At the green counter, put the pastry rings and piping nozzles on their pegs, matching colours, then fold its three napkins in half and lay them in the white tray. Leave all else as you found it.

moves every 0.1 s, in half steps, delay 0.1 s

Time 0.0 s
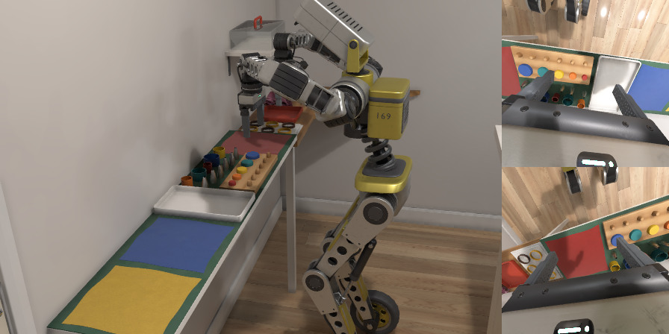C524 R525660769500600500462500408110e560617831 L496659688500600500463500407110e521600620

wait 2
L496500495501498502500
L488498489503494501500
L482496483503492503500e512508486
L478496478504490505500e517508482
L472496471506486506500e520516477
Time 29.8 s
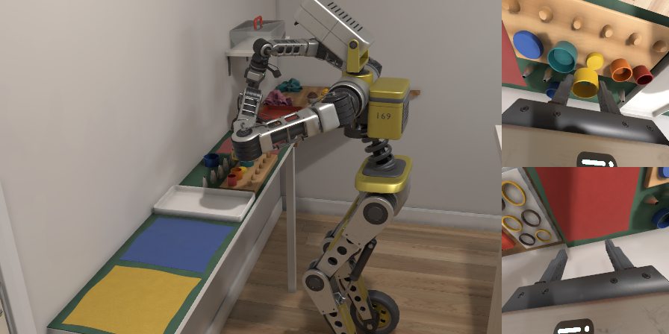C524 R493670809474596508471500404071e569628840 L482693721474596508471500404045e492654646

L506534492e507506487
L502532499
L500526500
L500518500
L500516500
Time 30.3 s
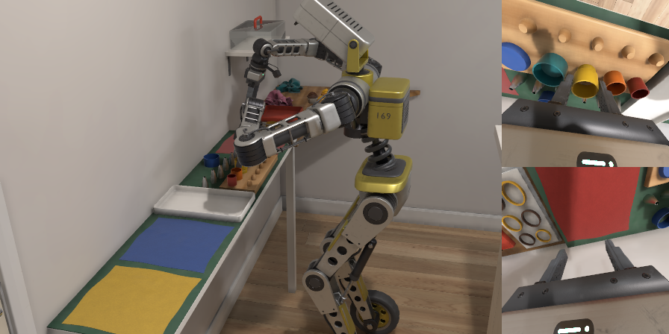C524 R493670809474596508471500404071e569628840 L483701718474596508471500404045e494656643

L500514500
L500514500
hold
hold
hold
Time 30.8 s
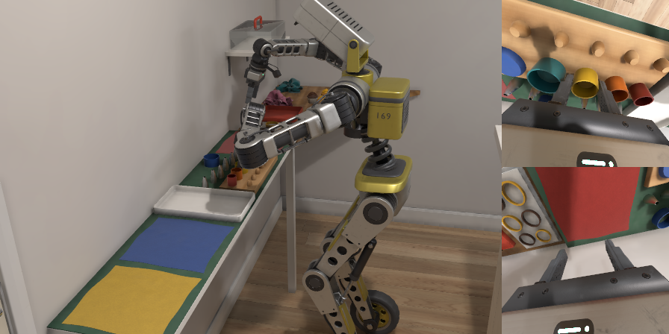C524 R493670809474596508471500404071e569628840 L484704718474596508471500404045e494658642

L498500501500500500510
L498500501500500500506
L500500500
hold
hold
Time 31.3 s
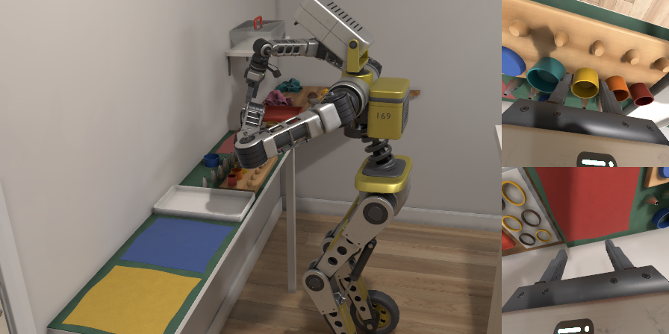C524 R493670809474596508471500404071e569628840 L483704718474596508471500404051e494658642

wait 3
L500486500
L500470500
L495458506
L489454512500500500505
L474466529
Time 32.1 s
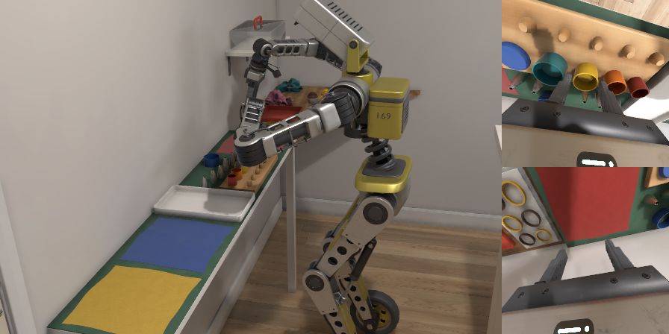C524 R493670809474596508471500404071e569628840 L483699719474596508471500404051e493656643

L456484547500500500505
L444496562
L439500566500500500505
L440500567
L440502567500500500504e488490569
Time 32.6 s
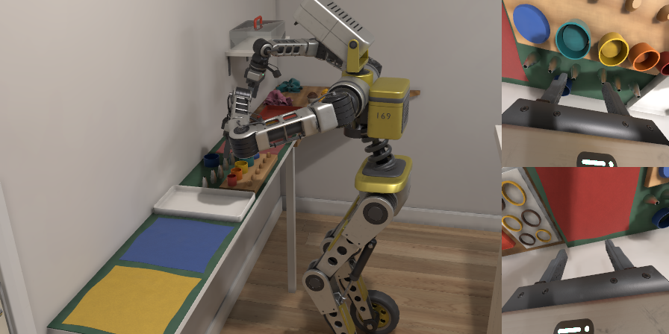C524 R493670809474596508471500404071e569628840 L471694732475596508472500404066e489654657

L441502565e491486566
L445504559
L460512544
L472524530
L484534516
